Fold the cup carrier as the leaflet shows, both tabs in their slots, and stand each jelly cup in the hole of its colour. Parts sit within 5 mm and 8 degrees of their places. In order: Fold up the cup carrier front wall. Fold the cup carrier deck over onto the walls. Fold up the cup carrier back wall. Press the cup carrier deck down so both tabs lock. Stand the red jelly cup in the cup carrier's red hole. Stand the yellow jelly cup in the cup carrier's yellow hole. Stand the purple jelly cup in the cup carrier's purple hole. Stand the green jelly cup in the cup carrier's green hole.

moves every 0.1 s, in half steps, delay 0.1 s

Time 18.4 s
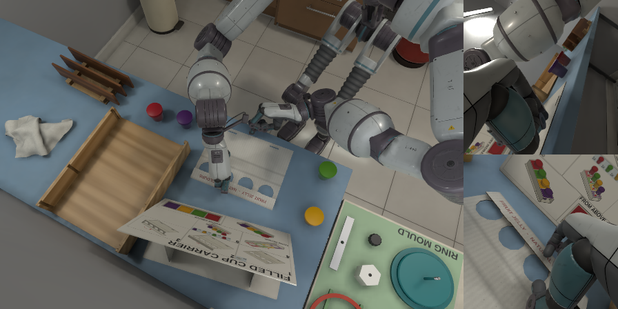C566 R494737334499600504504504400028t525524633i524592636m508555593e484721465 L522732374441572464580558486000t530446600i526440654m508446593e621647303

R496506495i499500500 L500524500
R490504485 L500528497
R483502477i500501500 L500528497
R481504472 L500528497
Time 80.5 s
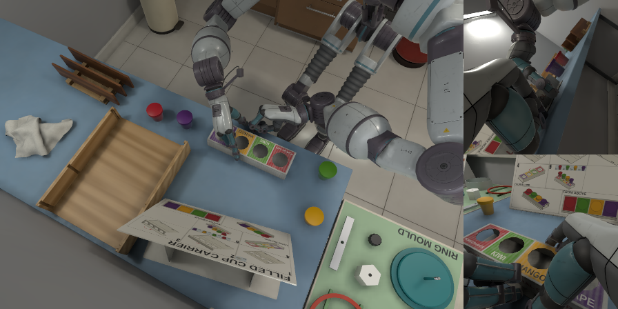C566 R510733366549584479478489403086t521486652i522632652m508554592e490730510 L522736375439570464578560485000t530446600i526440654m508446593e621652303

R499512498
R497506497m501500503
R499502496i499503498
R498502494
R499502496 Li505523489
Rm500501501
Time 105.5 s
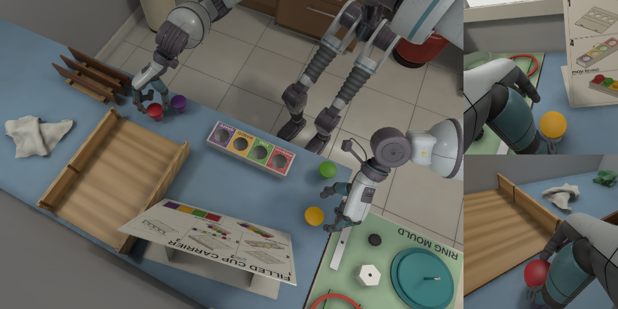C566 R432724393507591460401500484032t522521653i522592655m508554590e485723521 L570712299461592501504500600049t522491654i522396655m508446593e705636318

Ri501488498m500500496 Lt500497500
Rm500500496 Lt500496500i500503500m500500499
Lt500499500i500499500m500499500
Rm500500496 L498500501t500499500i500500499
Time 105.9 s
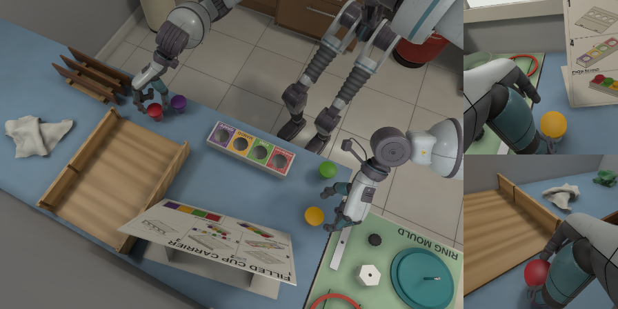C566 R433724393507591460401500484031t522521653i522592654m508554584e485723521 L570712299461592501504501600045t522487654i522399655m509446592e705636317

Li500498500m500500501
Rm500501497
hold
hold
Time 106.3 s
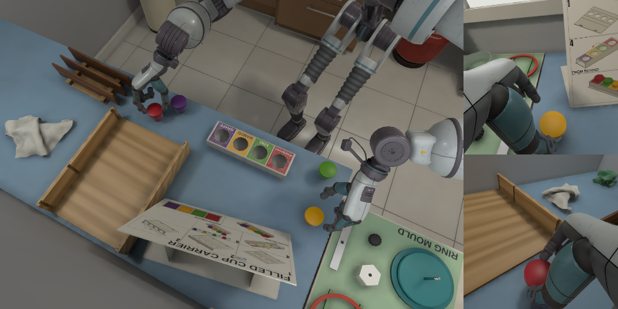C566 R433724393507591460401500484031t522522653i522592654m508555580e485723521 L570712299461592501504501600046t522487654i522397655m509446593e705636317

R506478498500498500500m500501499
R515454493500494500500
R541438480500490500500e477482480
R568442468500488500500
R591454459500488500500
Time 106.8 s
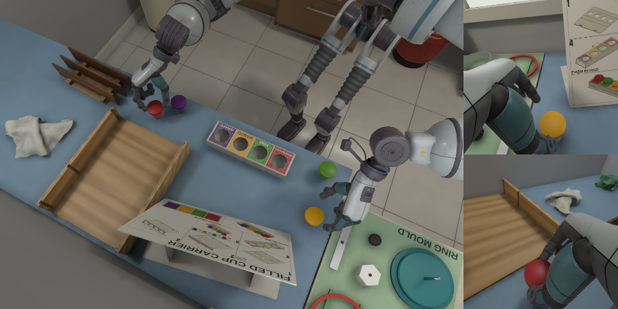C566 R438715391509591460402500479032t521522653i522592654m508556579e482721517 L570712299462592501504501600046t522487654i522397655m509446593e705636317

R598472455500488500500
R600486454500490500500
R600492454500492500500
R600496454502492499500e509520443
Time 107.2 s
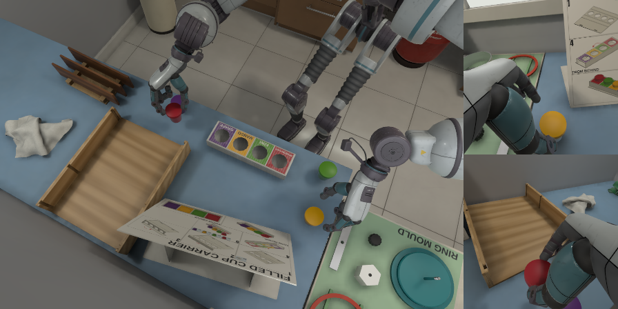C566 R458710382511591460404499473032t521522653i522592654m508556579e483725507 L570712299462592501504501600046t522487654i522397655m509446593e705636317

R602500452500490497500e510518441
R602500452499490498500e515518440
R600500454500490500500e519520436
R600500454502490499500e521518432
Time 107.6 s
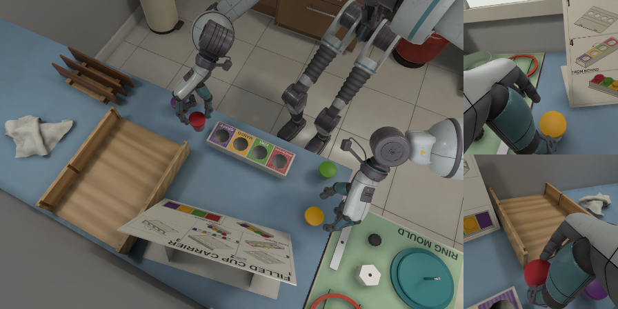C566 R478710373513591461406500467032t521522653i522592654m508556579e486729495 L570712299462592501504501600046t522487654i522397655m509446593e705636317

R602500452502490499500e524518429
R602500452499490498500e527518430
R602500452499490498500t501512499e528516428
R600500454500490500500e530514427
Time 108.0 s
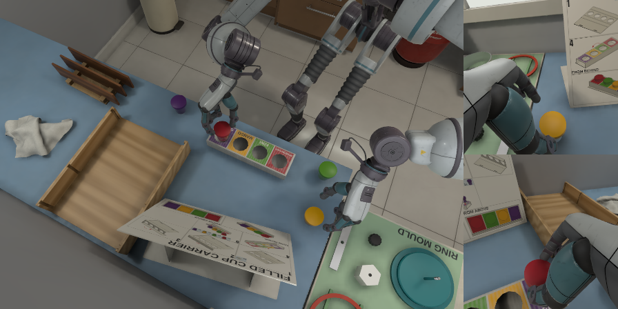C566 R499710363516591462408500461032t521522653i522592654m508556579e491732481 L570712299462592501504501600046t522487654i522397655m509446593e705636317

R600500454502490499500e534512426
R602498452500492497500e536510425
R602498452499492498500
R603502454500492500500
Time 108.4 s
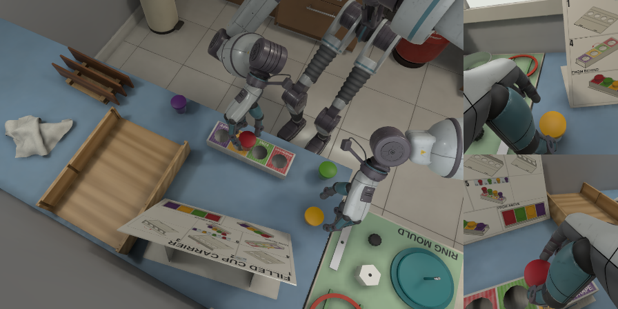C566 R520709354519591463411500455032t521521653i522592654m508556579e499734466 L570712299462592501504501600046t522487654i522397655m509446593e705636317

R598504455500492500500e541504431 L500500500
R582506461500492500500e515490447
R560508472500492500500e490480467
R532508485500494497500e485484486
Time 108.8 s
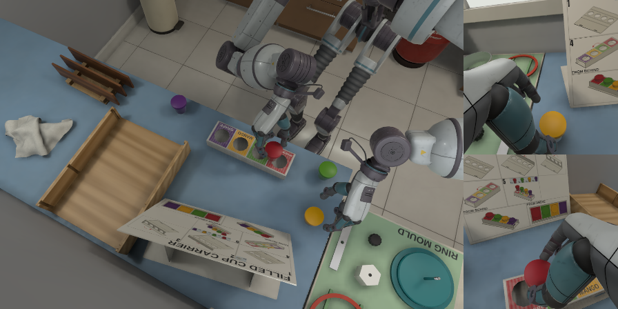C566 R538711346519592465413499451032t521521653i522592654m508556579e503733455 L570712299461592501504501600046t522487654i522397655m509446593e705636317

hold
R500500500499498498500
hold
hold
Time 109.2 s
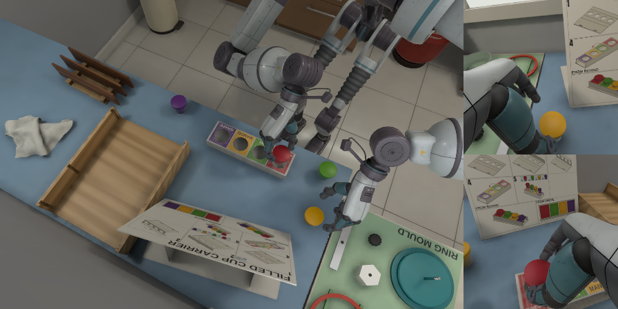C566 R541711345521591465414500449032t521521653i522592654m508556579e502732454 L570712299461592501504501600046t522487654i522397655m509446593e705636317

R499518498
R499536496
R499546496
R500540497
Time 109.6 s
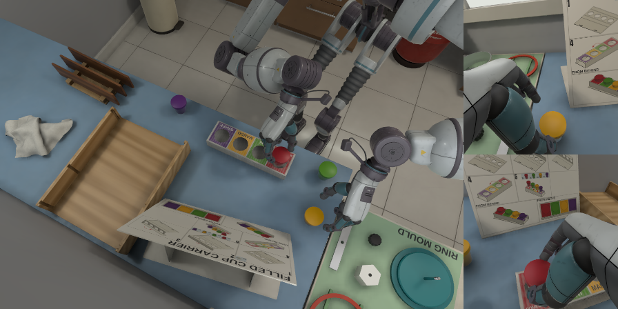C566 R541716344521591465414500448032t521521653i522592654m508556579e503734458 L570712299461592501504501600046t522487654i522397655m509446593e705636317

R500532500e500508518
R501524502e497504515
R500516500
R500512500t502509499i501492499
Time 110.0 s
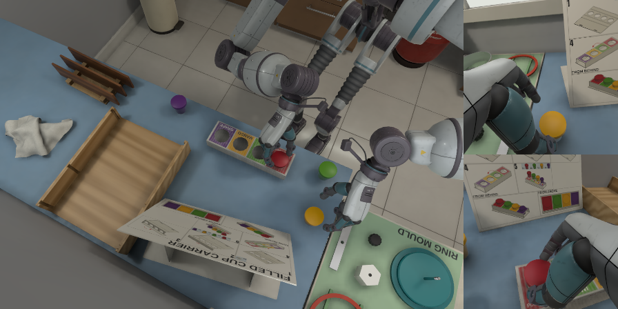C566 R541722344521591465414500448032t521521653i522592654m508556579e503736460 L570712299461592501504501600046t522487654i522397655m509446593e705636317

Rt500503500i500497500
R498504501t499500500i500501500
Rt499499500
hold
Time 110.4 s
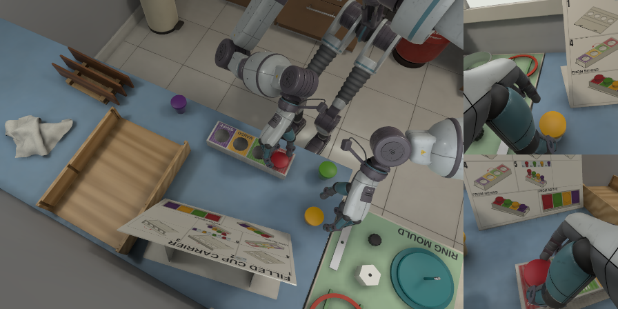C566 R541723344521591465414500448034t522520653i522594655m508556579e503736462 L570712299461592501504501600046t522487654i522397655m509446593e705636317

Rt500499500i500501500
Rt500497500i500503500
Rt500494500i500507500m500499504
Rt500493500i500508500m500499508
Rt500496500m500498509
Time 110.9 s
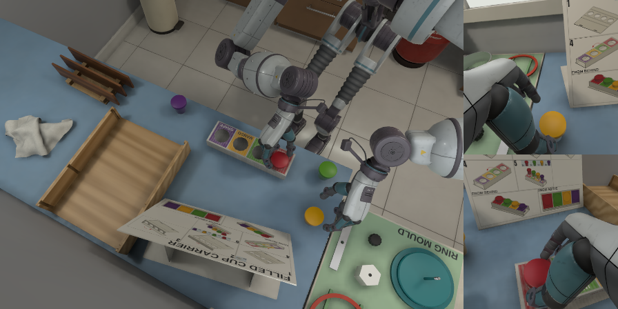C566 R541724344521591465414500448041t521515653i522599655m508555581e503736462 L570712299461592501504501600046t522487654i522397655m509446593e705636317

Rm500500507
Rm500500505
Rm500501504
hold
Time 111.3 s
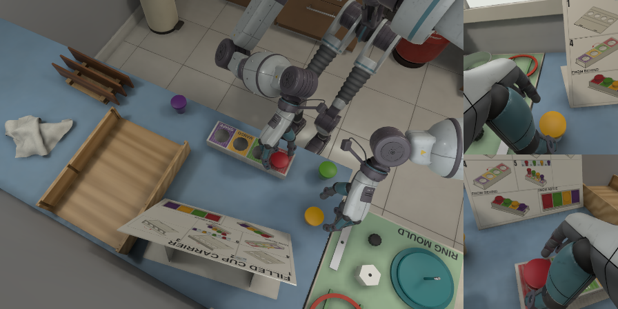C566 R541724344521591465414500448046t521512653i522603654m508554591e503736462 L570712299461592501504501600046t522487654i522397655m509446593e705636317

hold
R491476508501506502500 L489522493
R476454518501512502500 L481544490t500499500i500501500
R449446536500514500500e476484502 L479550491t500495500i500504500
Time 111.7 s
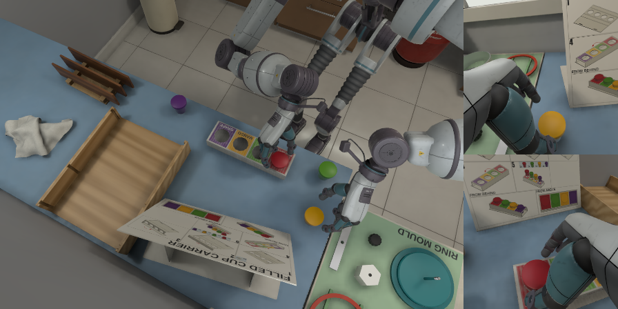C566 R539719346519591464412500452046t521512653i522603654m508555593e502735460 L568716298461592501504501600046t522487654i522397655m509446593e702636315

R423462555502514499500e462484535 L483538496i500504500
R407474567501514502500e454486563 L489524502i500504500
R404484572501512502500e456488577 L494516502t500496500i500505500
R402492571501510502500e459488588 L497512500i500505500
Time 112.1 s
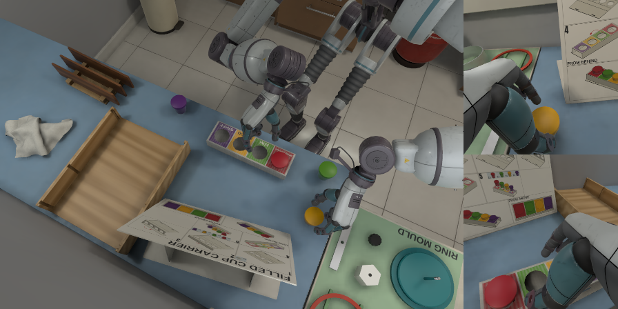C566 R524713356516591463409500459046t521512653i522603654m508555593e496733467 L566722297461592501504501600039t522483654i522402655m509446593e698636313

R404496569502510499500e462486594 L497508500t499496500i500505500
R404500569502510499500e466484595 L497504500t499496500i500506500
R404500569501512502500e470482597 Lt500499500i500503500
R402500571501512502500e473478597 Lt501495499i501507499m500500498
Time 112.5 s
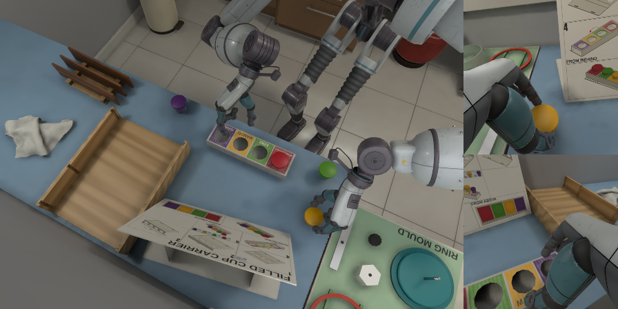C566 R502713371514592462406501467046t521512653i522603654m508555593e487730490 L565723297461592501504501600034t521480654i521406655m509446593e696637313

R404500569501512502500e476474597 Lt501490498i501511498m500501496
R404502569501512502500e478472598 Lt501488498i502512498
R404500569501512502500e483468597 Lt501487498i502512498m500500496
R402500571501512502500e487466595 Lm500500496
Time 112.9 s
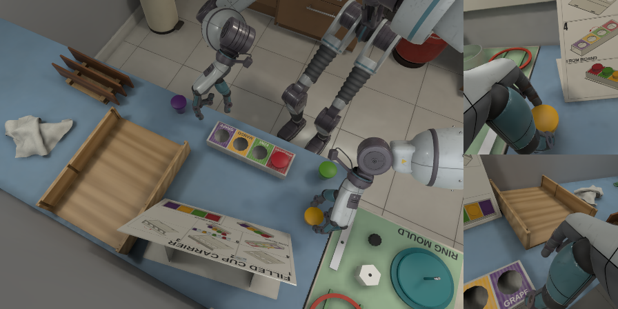C566 R482713385510592462403500475046t521512653i522603654m508555593e483724510 L565723298461592501504501600031t522479653i522408655m509446589e696637313

R402500571500512500500e490464593 L500500500i501512498m500500496
R404500569500514500500e492464589 Lm500500496
R405498568501512502500e495462583
R419500559501510502500e499466569 Lm500500496
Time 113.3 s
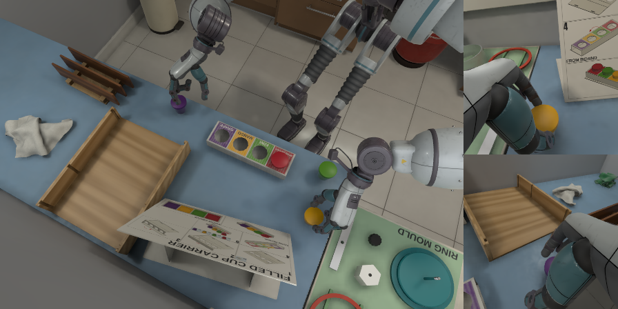C566 R462713399507592461402501483046t521512653i522603654m508555593e481716528 L565723298461592501504501600031t522479653i522408654m509446584e696637313

R436500545501508502500e500472552
R464500526 Lm500499497
hold
R500502500500502500500
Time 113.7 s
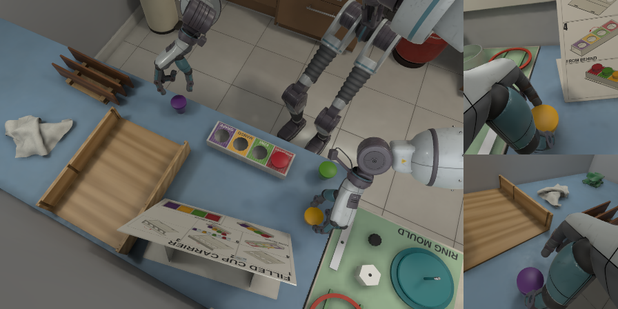C566 R453712406506592462401500486046t521512653i522603654m508555593e481712535 L565723298461592501504501600031t522479653i522408654m509445580e696637313

Lm500499499
hold
L498486501500502500500
L494460505500510500500
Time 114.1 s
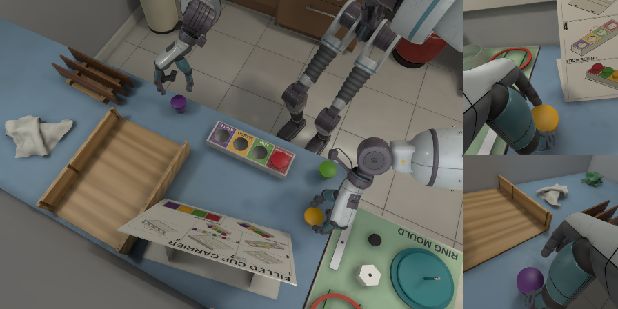C566 R453713406505592462401500487046t521512653i522603654m508555593e481713535 L565723298461592501504501600032t522479653i522408654m509444579e696636313

L482436518500518500500
L461424541500526500500
L443432562500528500500e474480488
L429450574500526500500
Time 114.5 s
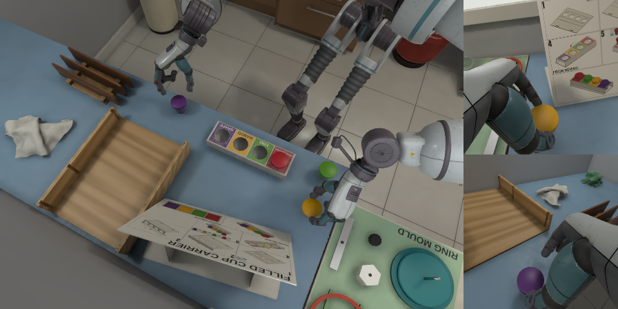C566 R454712406505592462401500487046t521512653i522603654m508555593e481713535 L558709305462592507520501598032t522479653i522408654m509444579e696632313

L424470581503520500500
L421480583503518500500
L421486586500516500500e399478468
L421492586500516500500
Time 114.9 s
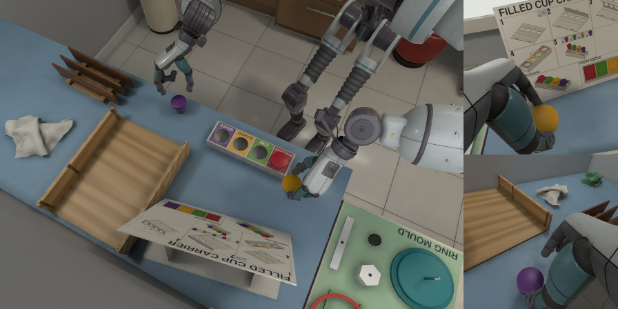C566 R453713405505592462401500487046t521512653i522603654m508555593e481713535 L545705320464592512531500595032t522479653i522408654m509444579e684628308

L421498589501514502500
L421500586501514502500
L422504588501514502500e380492487
L421504586500514500500e379496491
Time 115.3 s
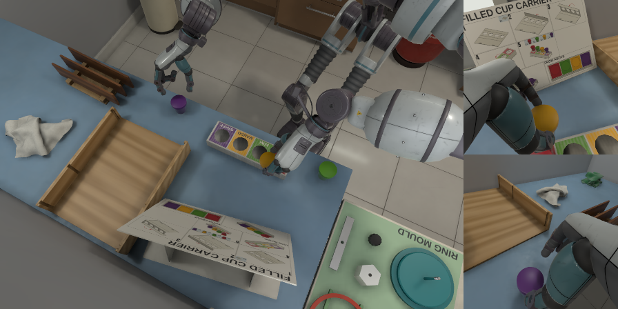C566 R453713405505592462401500487046t521512653i522603654m508555593e481713535 L527705339465592516542500591032t522479653i522408654m509444579e656624302

L423510585500516500500e383500495
L423512585501520502500e386504503
L435522572501522502500
L454526550501524502500
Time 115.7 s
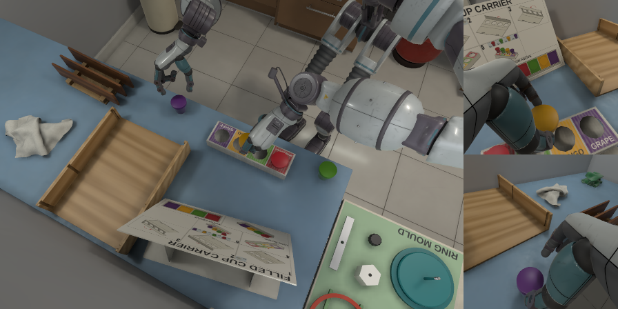C566 R453713406505592462401500487046t521512653i522603654m508555593e481712535 L512707356467592520553500585032t522479653i522408654m509444579e633624302

L477526525501518502500
L492514509501510502500
hold
hold
